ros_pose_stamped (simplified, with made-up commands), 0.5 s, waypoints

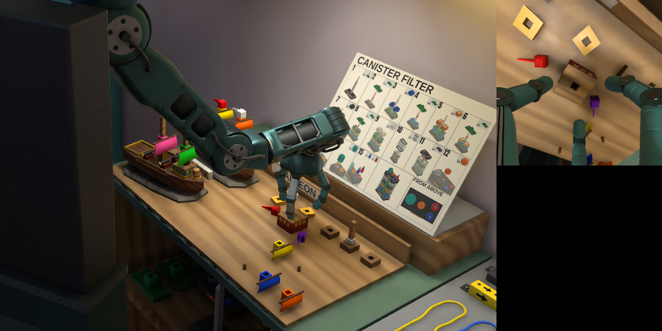R 513 -209 879, 0 0 -100, -46 -89 0, 75, tips 0 -46 153, 40 23 153, -40 23 152. Base. Camera -795 -590 1705, 82 32 -48, 39 -92 6
pose: {position: {x: 0.5129, y: -0.2095, z: 0.8791}, orientation: {x: -0.972, y: 0.235, z: 0.001, w: 0.001}}
gripper: {position: 0.0754}
thumb: {thumb_x: 0.0000, thumb_y: -0.0463, thumb_z: 0.1527}
index: {index_x: 0.0396, index_y: 0.0229, index_z: 0.1529}
middle: {middle_x: -0.0398, middle_y: 0.0230, middle_z: 0.1524}
base: {forward: 0.0000, left: 0.0000, turn_left: 0.000}

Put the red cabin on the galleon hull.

pose: {position: {x: 0.5128, y: -0.2081, z: 0.8382}, orientation: {x: -0.972, y: 0.235, z: 0.001, w: 0.000}}
gripper: {position: 0.0762}
index: {index_x: 0.0400, index_y: 0.0228, index_z: 0.1530}
middle: {middle_x: -0.0398, middle_y: 0.0233, middle_z: 0.1530}
base: {forward: -0.0002, left: 0.0000, turn_left: 0.000}
